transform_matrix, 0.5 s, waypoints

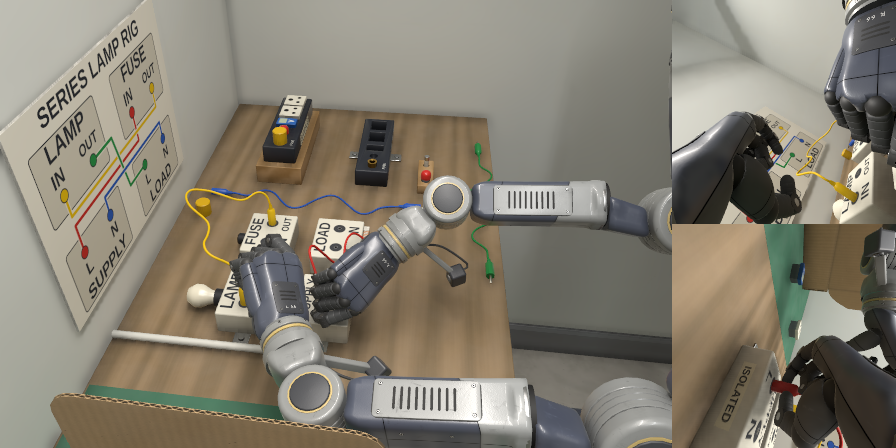R 584 50 51, 78 -14 -61, 19 98 1, 0, tips 14 36 105, 18 58 108, 6 45 63, -10 43 56, -22 42 51. L 653 100 145, 62 -59 -52, 2 67 -74, 15, tips 17 -26 106, 17 -69 108, 6 -43 74, -10 -40 66, -22 -39 59. Base. Camera 467 650 698, 11 -77 -63, -99 -14 -1
right matrix: -0.594 0.190 0.782 0.584 0.125 0.982 -0.144 0.050 -0.795 0.012 -0.607 0.051; gripper: 0.000; thumb: 0.014 0.036 0.105; index: 0.018 0.058 0.108; middle: 0.006 0.045 0.063; ring: -0.010 0.043 0.056; little: -0.022 0.042 0.051
left matrix: -0.785 0.015 0.619 0.653 -0.452 0.669 -0.590 0.100 -0.424 -0.743 -0.518 0.145; gripper: 0.015; thumb: 0.017 -0.026 0.106; index: 0.017 -0.069 0.108; middle: 0.006 -0.043 0.074; ring: -0.010 -0.040 0.066; little: -0.022 -0.039 0.059
base: 0.000 0.000 0.000

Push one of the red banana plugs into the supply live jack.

right matrix: -0.595 0.190 0.781 0.583 0.124 0.982 -0.145 0.049 -0.794 0.011 -0.608 0.050; gripper: 0.004; thumb: 0.017 0.028 0.106; index: 0.017 0.067 0.108; middle: 0.006 0.045 0.071; ring: -0.010 0.041 0.062; little: -0.021 0.040 0.058
left matrix: -0.786 0.014 0.618 0.655 -0.452 0.669 -0.590 0.101 -0.422 -0.743 -0.519 0.143; thumb: 0.016 -0.025 0.106; middle: 0.006 -0.043 0.075; little: -0.021 -0.039 0.059
